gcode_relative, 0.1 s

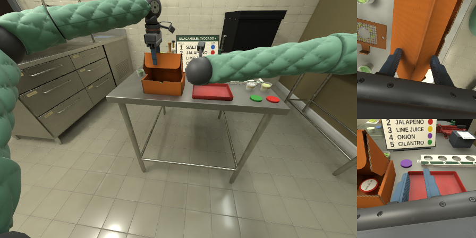R 768 -16 143, 95 -5 -29, 3 -97 25, 28. L 839 209 166, 7 0 -100, -100 2 -7, 58. Base. Camera 148 11 345, 77 9 -63, 12 -99 0

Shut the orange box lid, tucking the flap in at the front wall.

T1 G91 G1 X15.1 Y-16.5 Z-0.8 A-3.7 B0.6 C1.3 S28.2
T2 G91 G1 X-4.5 Y-0.4 Z-5.9 A-0.3 B-3.8 C0.0 S57.5
